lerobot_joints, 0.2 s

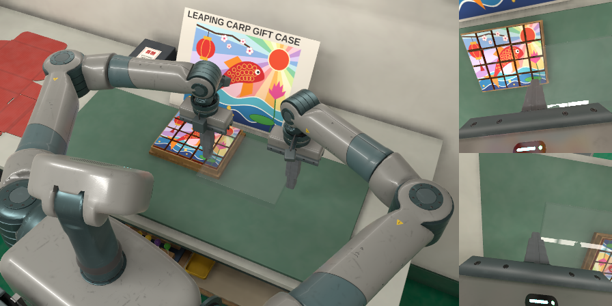R joints 91 19 -91 94 -89 90 -115, 606 -32 881, -1 -1 -100, -17 98 -1, 0. L joints 85 42 -83 112 88 -95 -101, 564 205 881, 0 0 -100, 18 -98 0, 0. Torso joints 626. Base. Camera -139 -378 1921, 53 39 -75, 58 -81 -1
{"right_j1.pos": 90.8, "right_j2.pos": 18.9, "right_j3.pos": -90.9, "right_j4.pos": 94.1, "right_j5.pos": -89.2, "right_j6.pos": 90.0, "right_j7.pos": -114.7, "right_grip.pos": 0, "left_j1.pos": 85.3, "left_j2.pos": 42.4, "left_j3.pos": -83.3, "left_j4.pos": 111.6, "left_j5.pos": 87.8, "left_j6.pos": -94.8, "left_j7.pos": -100.9, "left_grip.pos": 0, "t1.pos": 625.6, "forward.pos": 0.0, "left.pos": 0.0, "turn_left.pos": 0.0}

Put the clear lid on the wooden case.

{"right_j1.pos": 90.7, "right_j2.pos": 10.4, "right_j3.pos": -90.7, "right_j4.pos": 86.3, "right_j5.pos": -89.3, "right_j6.pos": 89.5, "right_j7.pos": -114.3, "right_grip.pos": 0, "left_j1.pos": 85.4, "left_j2.pos": 48.9, "left_j3.pos": -83.2, "left_j4.pos": 109.7, "left_j5.pos": 87.9, "left_j6.pos": -94.1, "left_j7.pos": -109.3, "left_grip.pos": 0, "t1.pos": 626.0, "forward.pos": 0.0, "left.pos": 0.0, "turn_left.pos": 0.0}
